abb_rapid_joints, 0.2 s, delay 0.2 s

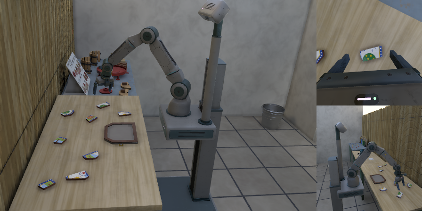R joints 23 30 1 105 -25 30 -124, 559 -256 115, 18 -30 -94, -85 -52 0, 110. Torso joints 527. Base. Camera 467 1766 895, -14 -91 -40, -99 12 6
MoveAbsJ [23.3,30.1,1.0,105.4,-25.0,30.1,-123.8], vmax, fine, tool0;
g_MoveTo 110.0;
Set_torso [527.3];
Set_base [0.0,0.0,0.0];

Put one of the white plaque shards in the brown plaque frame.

MoveAbsJ [23.2,32.9,0.3,105.9,-25.8,27.0,-122.8], vmax, fine, tool0;
